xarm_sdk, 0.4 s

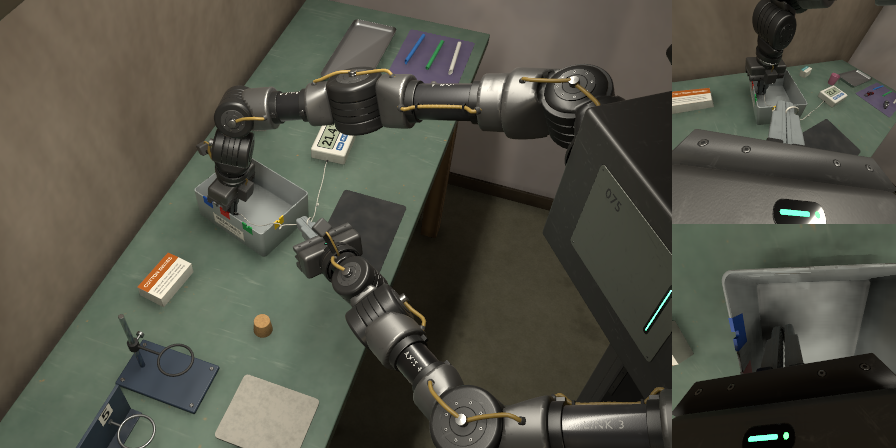R 600 -602 29, 12 -12 -98, -69 -72 0, 5. L 482 -386 188, 23 -94 -27, -97 -23 0, 0. Camera 649 418 1169, -18 -62 -77, -96 28 0
right.set_servo_cartesian([599.6, -602.1, 28.6, 179.9, -10.0, -43.8])
right.set_gripper_position(37)
left.set_servo_cartesian([482.3, -385.6, 188.0, -179.4, -74.4, -77.0])
left.set_gripper_position(0)

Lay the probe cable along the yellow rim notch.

right.set_servo_cartesian([598.9, -602.0, 21.1, 179.9, -9.9, -43.8])
right.set_gripper_position(153)
left.set_servo_cartesian([482.1, -385.5, 188.2, -179.4, -74.4, -77.0])
